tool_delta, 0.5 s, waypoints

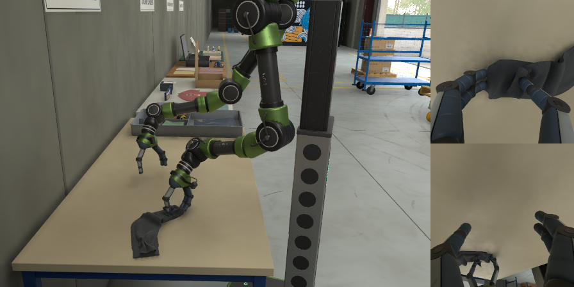R -265 654 1588, 18 97 -16, 67 0 74, 109, tips 0 -64 145, 12 63 147, -12 63 147. L -135 713 1325, -12 99 -11, -73 -17 -67, 54, tips 0 37 145, 12 -33 147, -12 -35 146. Base. Camera 1556, 1 32 95, 100 -2 0

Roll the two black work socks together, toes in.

R500500500500500500501t500499500i500500500m500500500 L500451495510500500497t500495500i500500500m500501500 B500500500
